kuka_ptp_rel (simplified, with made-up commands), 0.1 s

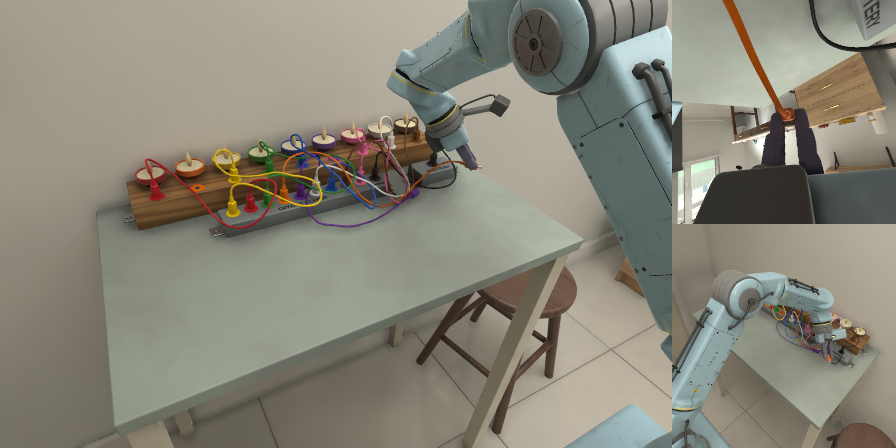R joints -10 41 -19 82 -51 88 -78, 590 -126 882, -28 -56 -78, 84 -53 8, 11. Torso joints 374. Base. Camera 91 419 1244, 71 -38 -60, -45 -89 2

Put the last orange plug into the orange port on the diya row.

PTP_REL {A1 -0.62, A2 -1.12, A3 1.07, A4 -1.65, A5 2.32, A6 1.03, A7 1.54}
GRIP(0.0)
